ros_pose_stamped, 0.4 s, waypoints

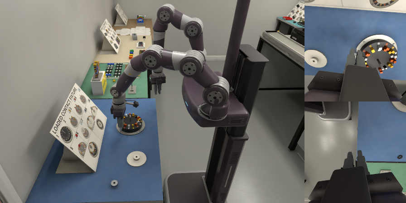R 275 -263 121, -1 0 -100, 98 19 0, 14. L 500 21 90, 2 0 -100, -13 -99 0, 7. Base. Camera 374 963 877, -4 -83 -56, -100 5 0
right_pose: {position: {x: 0.2752, y: -0.2630, z: 0.1212}, orientation: {x: -0.636, y: -0.771, z: 0.000, w: 0.003}}
right_gripper: {position: 0.0140}
left_pose: {position: {x: 0.5004, y: 0.0206, z: 0.0904}, orientation: {x: 0.998, y: -0.067, z: 0.009, w: 0.000}}
left_gripper: {position: 0.0071}
base: {forward: 0.0000, left: 0.0000, turn_left: 0.000}

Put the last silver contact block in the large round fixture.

right_pose: {position: {x: 0.2752, y: -0.2634, z: 0.1212}, orientation: {x: -0.636, y: -0.771, z: 0.000, w: 0.002}}
left_pose: {position: {x: 0.4438, y: -0.0652, z: 0.1342}, orientation: {x: 0.964, y: -0.264, z: 0.004, w: 0.000}}
left_gripper: {position: 0.0001}
